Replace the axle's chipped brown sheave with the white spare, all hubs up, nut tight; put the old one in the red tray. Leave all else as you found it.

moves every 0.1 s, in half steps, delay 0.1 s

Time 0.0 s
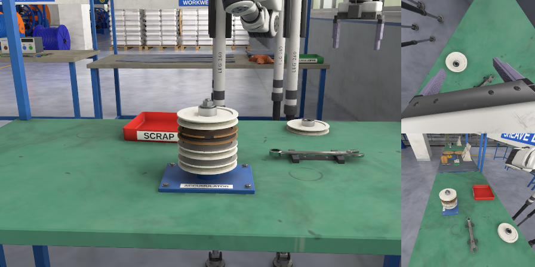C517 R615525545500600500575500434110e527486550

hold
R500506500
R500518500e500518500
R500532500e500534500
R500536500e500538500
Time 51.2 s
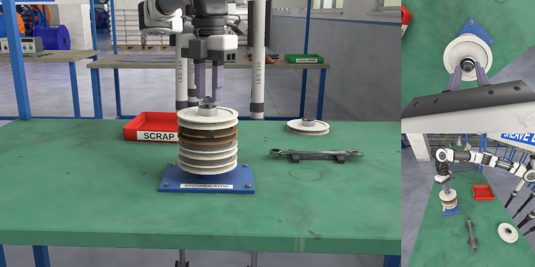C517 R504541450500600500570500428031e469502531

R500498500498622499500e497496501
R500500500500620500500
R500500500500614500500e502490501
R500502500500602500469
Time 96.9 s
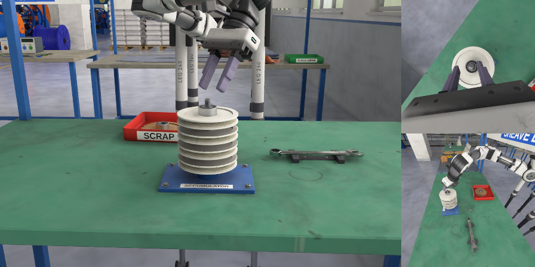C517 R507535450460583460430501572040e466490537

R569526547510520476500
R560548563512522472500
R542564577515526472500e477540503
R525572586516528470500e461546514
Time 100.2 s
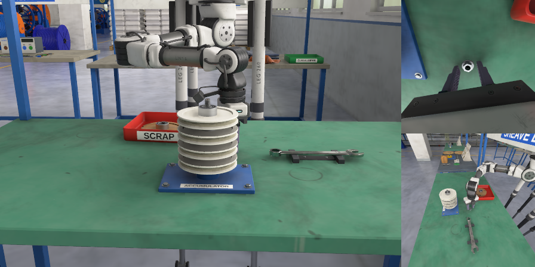C517 R520585493500600500477500597040e448526548

hold
hold
hold
hold
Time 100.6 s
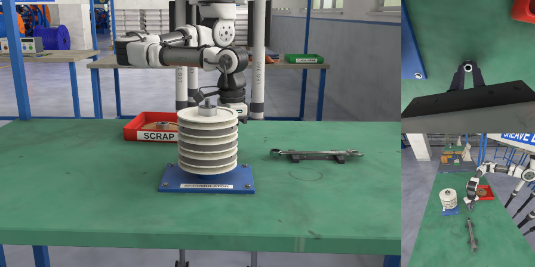C517 R520585493500600500477500597018e448526548

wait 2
R500492500
R501480498500498500500
R500460493500490500500
R498442485500482500500
R498424473500470500500
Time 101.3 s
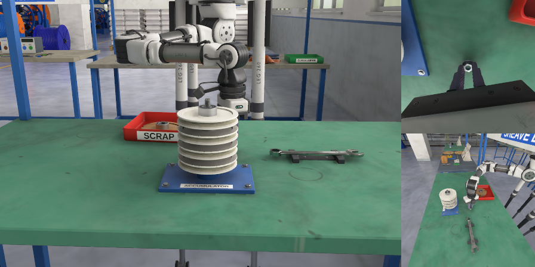C517 R520581492500600500474500597018e448524548

R498412461500456500500e514448481
R496408453500442500500
R493406446499432502500
R487410441499424502500
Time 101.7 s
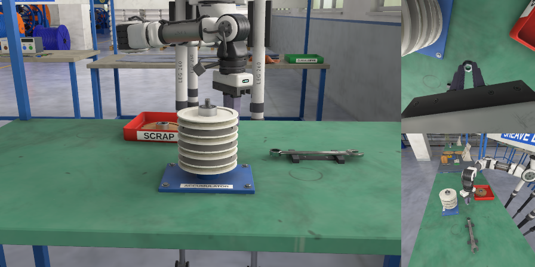C517 R519563485501600500446500584018e451514544

R486414435500420500500
R481420432500418500500e537454474
R474426428499420502500e538436481
R466440422499426502500e539446482
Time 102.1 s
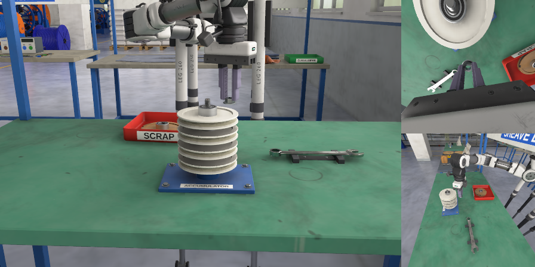C517 R517544472501600501409500541018e459506538

R459458421500432500500e544466478
R456484431500444500500
R459502444497458501500
R469516462497474501500
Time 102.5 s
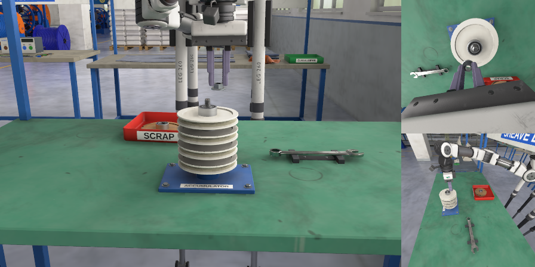C517 R509535456501600501400501494018e468497533

R480518479499486502500
R490512489499494502500
hold
R499502502
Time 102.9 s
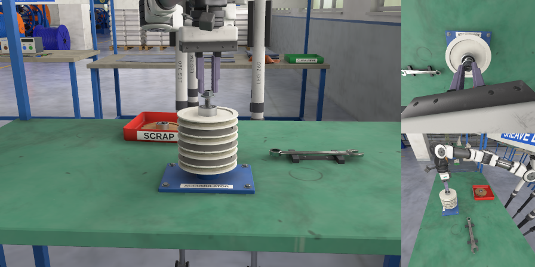C517 R504537450500600500402500481018e470499531

R499502502500500500500
R500500500
hold
hold
hold
